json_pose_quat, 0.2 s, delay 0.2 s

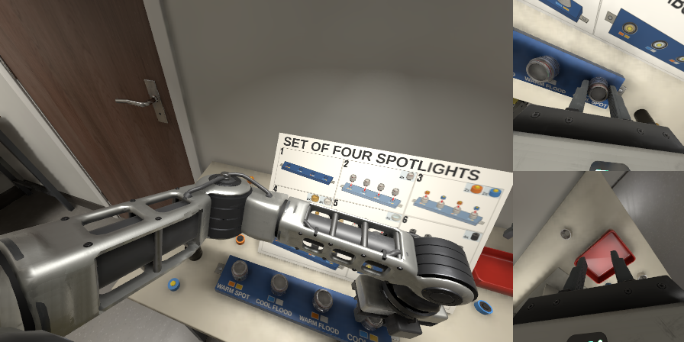R 500 -480 94, 1 0 -100, -53 -85 -1, 44. L 281 -159 41, 0 0 -100, 13 -99 0, 35. Base. Camera 120 23 506, 71 20 -67, 27 -96 0
{"right": {"position": [0.500, -0.480, 0.094], "rotation": [0.002, -0.960, 0.278, -0.002], "gripper": 0.044}, "left": {"position": [0.281, -0.159, 0.041], "rotation": [0.001, 0.998, 0.065, -0.001], "gripper": 0.035}, "base": [0.000, 0.000, 0.000]}

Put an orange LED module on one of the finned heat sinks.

{"right": {"position": [0.500, -0.480, 0.093]}, "left": {"position": [0.281, -0.159, 0.044], "rotation": [0.000, 0.998, 0.064, -0.002], "gripper": 0.050}}
